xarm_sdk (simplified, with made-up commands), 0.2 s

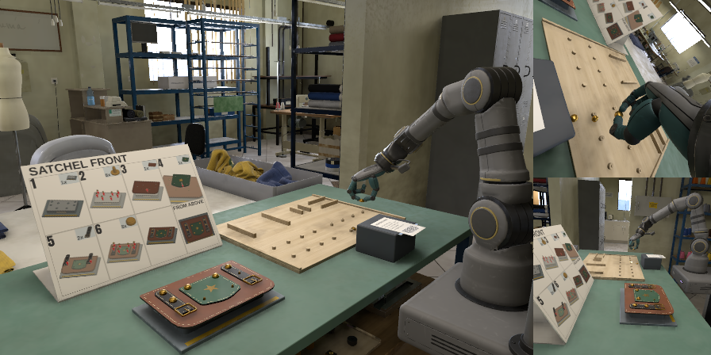R 456 -99 97, 6 4 -100, 83 55 7, 4, tips 15 27 90, 16 49 91, 6 37 55. Base. Camera -171 876 450, 70 -67 -24, -69 -72 -1
arm.set_servo_cartesian([456.2, -99.4, 97.5, 175.9, -0.1, 123.4])
arm.set_gripper_position(37)
arm.move_thumb(14.6, 26.5, 90.4)
arm.move_index(15.7, 48.7, 91.4)
arm.move_middle(5.6, 36.6, 55.1)
base.move(0.0, 0.0, 0.0)

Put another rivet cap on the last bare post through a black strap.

arm.set_servo_cartesian([455.5, -34.5, 98.3, 175.9, 0.0, 128.9])
arm.set_gripper_position(5)
arm.move_thumb(15.1, 30.2, 88.7)
arm.move_index(16.3, 45.2, 89.6)
arm.move_middle(5.6, 36.6, 55.0)
